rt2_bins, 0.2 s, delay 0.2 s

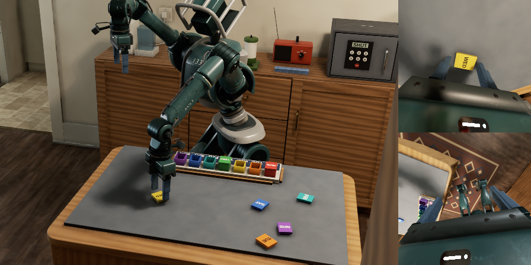R 415 31 296, 0 0 -100, 0 -100 0, 110. L 430 524 42, 1 0 -100, -18 98 -1, 60. Base. Camera 874 1857 905, -36 -83 -43, -92 38 3

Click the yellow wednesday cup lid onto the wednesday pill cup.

0 128 128 128 128 128 128 0 128 128 125 128 128 128 116 128 128 128
